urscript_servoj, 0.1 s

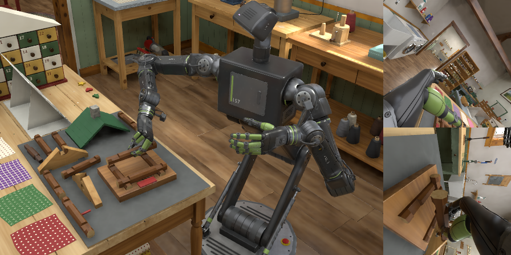R joints 23 78 -35 131 42 -36 -25, 463 -270 107, 72 -25 -65, 32 95 0, 19, tips 16 29 124, 24 64 126, 6 63 125, -10 43 56, -22 42 51. L joints 18 38 13 137 71 -55 87, 423 169 363, 23 -97 3, -97 -23 -4, 96, tips 15 12 123, 21 -106 124, 4 -106 125, -13 -107 122, -28 -104 102. Torso joints 367. Base. Camera 1354 708 1049, -66 -52 -54, -62 79 0
servoj([0.3946, 1.3533, -0.6096, 2.2894, 0.7273, -0.6334, -0.4340]) # right
rq_move(205) # right
set_thumb([0.016, 0.029, 0.124]) # right
set_index([0.024, 0.064, 0.126]) # right
set_middle([0.006, 0.063, 0.125]) # right
set_ring([-0.010, 0.043, 0.056]) # right
set_little([-0.022, 0.042, 0.051]) # right
servoj([0.3141, 0.6587, 0.2339, 2.3847, 1.2478, -0.9580, 1.5197]) # left
rq_move(0) # left
set_thumb([0.015, 0.012, 0.123]) # left
set_index([0.021, -0.106, 0.124]) # left
set_middle([0.004, -0.106, 0.125]) # left
set_ring([-0.013, -0.107, 0.122]) # left
set_little([-0.028, -0.104, 0.102]) # left
set_torso([0.367])
set_base([0.000, 0.000, 0.0000])

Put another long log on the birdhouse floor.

servoj([0.3531, 1.4075, -0.6117, 2.2617, 0.7289, -0.5474, -0.4331]) # right
rq_move(244) # right
set_thumb([0.019, 0.054, 0.115]) # right
set_index([0.021, 0.048, 0.120]) # right
set_middle([0.005, 0.051, 0.120]) # right
set_ring([-0.010, 0.044, 0.056]) # right
set_little([-0.021, 0.042, 0.051]) # right
set_base([0.000, 0.000, -0.0002])
